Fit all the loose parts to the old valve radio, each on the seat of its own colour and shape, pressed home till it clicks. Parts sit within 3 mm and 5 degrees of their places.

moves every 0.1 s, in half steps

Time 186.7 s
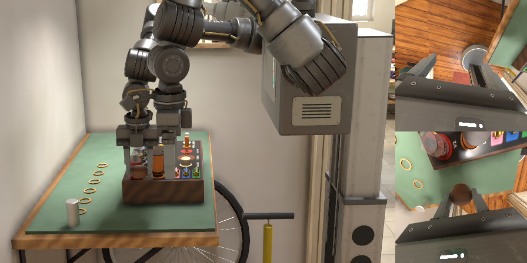C517 R460624582499600500600501501047e473531636 L486594505500600500499500600110e501478547

R538436585
R545456596
R551474603
R552490605
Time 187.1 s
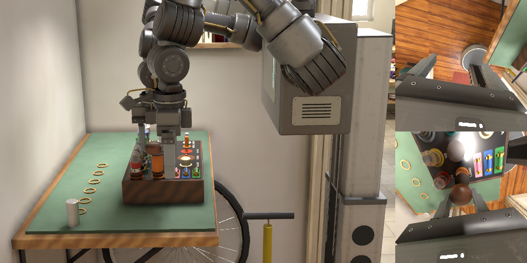C517 R470615601499600499600501501047e472523655 L486594505500600500499500600110e501478547

R553500608
R553508608
R551514607
R551520607501500496500
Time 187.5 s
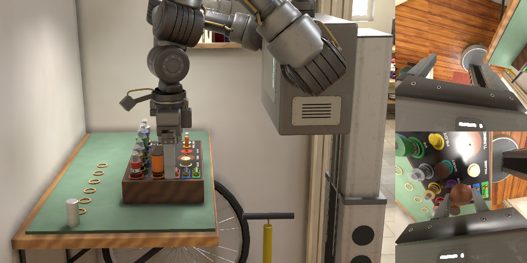C517 R480617623499600499600501501047e473523676 L486594505500600500499500600110e501478547

R549526602
R547534597
R539544579
R528550556
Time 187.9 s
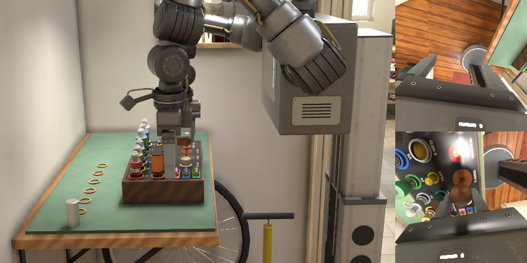C517 R489624641500600500600500501047e476529694 L486594505500600500499500600110e501478547

R516546532
R506534513502500501500
R502518501
R501506498
